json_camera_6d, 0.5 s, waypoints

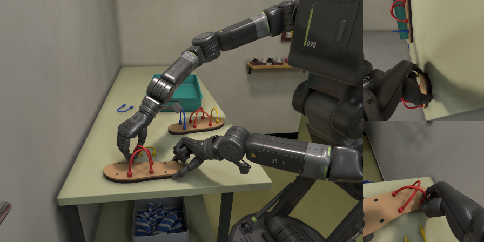R -150 108 742, -10 93 34, -72 17 -68, 0, tips 15 42 124, 21 63 125, 4 49 125, -13 51 122, -27 54 109. L -20 145 733, -76 62 17, 14 41 -90, 38, tips 16 -12 124, 15 -85 126, 7 -45 62, -10 -43 56, -22 -41 51. Base. Camera 454, 1 -91 -42
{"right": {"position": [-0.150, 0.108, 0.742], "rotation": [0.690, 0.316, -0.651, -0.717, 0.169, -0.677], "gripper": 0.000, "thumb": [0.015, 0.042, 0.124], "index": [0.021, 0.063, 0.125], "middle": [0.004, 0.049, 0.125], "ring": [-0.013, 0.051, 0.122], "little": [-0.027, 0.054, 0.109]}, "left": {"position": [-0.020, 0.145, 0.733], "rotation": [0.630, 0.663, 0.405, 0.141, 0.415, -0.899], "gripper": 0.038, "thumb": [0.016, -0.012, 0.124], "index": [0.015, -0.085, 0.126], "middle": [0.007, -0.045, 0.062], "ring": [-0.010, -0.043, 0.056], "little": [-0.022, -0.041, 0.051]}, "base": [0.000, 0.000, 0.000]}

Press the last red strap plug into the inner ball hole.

{"right": {"position": [-0.149, 0.122, 0.754], "rotation": [0.691, 0.318, -0.649, -0.717, 0.185, -0.672], "gripper": 0.000, "thumb": [0.015, 0.048, 0.122], "index": [0.021, 0.059, 0.124], "middle": [0.004, 0.048, 0.124], "ring": [-0.013, 0.052, 0.122], "little": [-0.027, 0.053, 0.109]}, "left": {"position": [-0.020, 0.145, 0.733], "rotation": [0.630, 0.661, 0.407, 0.140, 0.419, -0.897], "gripper": 0.023, "thumb": [0.019, -0.031, 0.122], "index": [0.016, -0.063, 0.124], "middle": [0.007, -0.045, 0.062], "ring": [-0.010, -0.043, 0.056], "little": [-0.021, -0.041, 0.052]}, "base": [0.000, 0.000, 0.000]}
